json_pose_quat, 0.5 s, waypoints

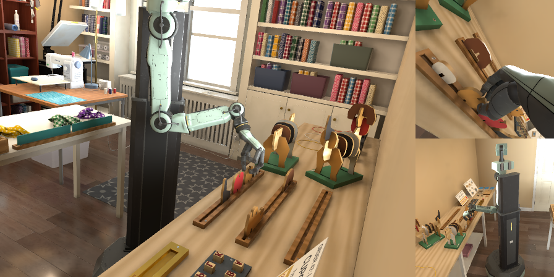R 259 403 81, 33 -25 -91, 60 80 0, 17, tips 20 38 149, 31 75 150, 8 74 150, -13 48 80. Base. Camera 1537 -10 632, -94 16 -31, 13 99 11
{"arm": {"position": [0.259, 0.403, 0.081], "rotation": [0.198, 0.311, 0.927, -0.068], "gripper": 0.017, "thumb": [0.020, 0.038, 0.149], "index": [0.031, 0.075, 0.150], "middle": [0.008, 0.074, 0.150], "ring": [-0.013, 0.048, 0.080]}, "base": [0.000, 0.000, 0.000]}

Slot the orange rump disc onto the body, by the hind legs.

{"arm": {"position": [0.259, 0.404, 0.070], "rotation": [0.197, 0.311, 0.927, -0.066], "gripper": 0.002, "thumb": [0.019, 0.044, 0.149], "index": [0.031, 0.068, 0.150], "middle": [0.008, 0.066, 0.150]}}
